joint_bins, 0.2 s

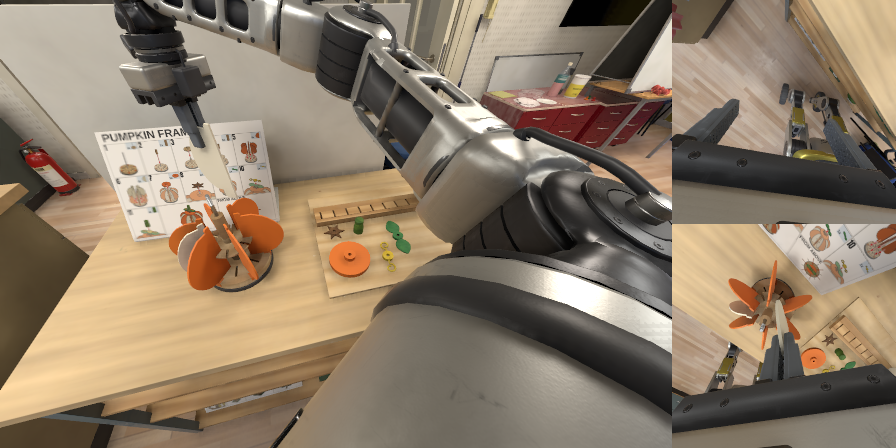R joints 105 26 -86 61 -83 105 15, 552 -192 325, -1 0 -100, 35 -94 0, 3. L joints 110 71 -80 135 -65 105 -113, 280 250 302, 0 0 -100, 0 -100 0, 110. Torso joints 452. Base. Head -48 45. Camera 95 -60 508, 47 -52 -71, -74 -67 0

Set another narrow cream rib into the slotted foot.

126 94 126 89 125 125 110 0 128 128 128 128 128 128 128 255 128 128 128 128 128 128
